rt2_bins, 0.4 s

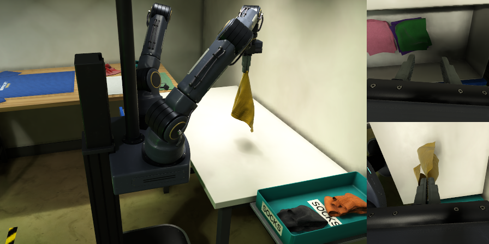R 471 79 1171, 0 -1 -100, 100 -9 0, 2. L 129 462 836, -1 -7 -100, -14 -99 7, 49. Base. Camera -147 -1109 1568, 25 86 -44, 96 -28 1

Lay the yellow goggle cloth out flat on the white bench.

0 130 127 128 128 128 167 255 160 127 160 132 117 109 142 128 128 128
